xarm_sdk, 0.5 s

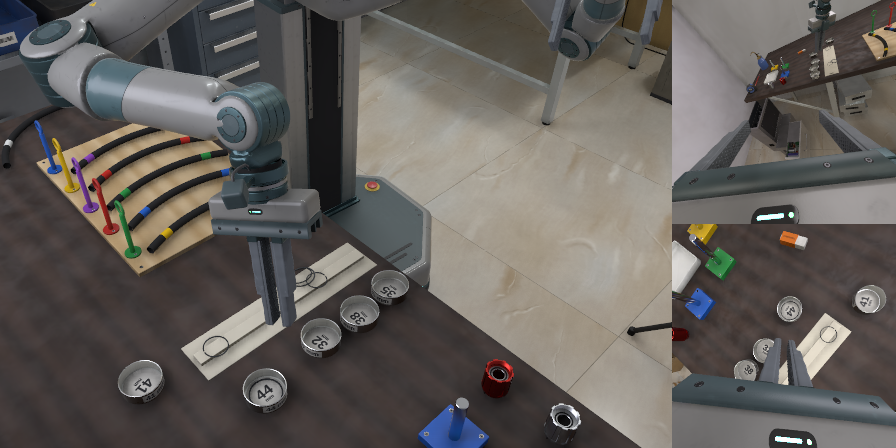R 606 -573 64, 34 -14 -93, -80 -57 -21, 12. L 579 71 250, 45 -76 -47, -89 -32 -33, 128. Camera 1058 -833 687, -59 46 -67, 61 79 0
right.set_servo_cartesian([606.4, -572.9, 63.6, -167.5, -17.4, -58.5])
right.set_gripper_position(81)
left.set_servo_cartesian([579.0, 71.1, 249.5, -145.3, -54.8, -99.5])
left.set_gripper_position(850)

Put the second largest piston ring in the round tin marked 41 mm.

right.set_servo_cartesian([550.3, -527.0, 62.3, -165.7, -8.1, -80.2])
left.set_servo_cartesian([578.9, 71.0, 249.5, -145.1, -54.9, -99.6])
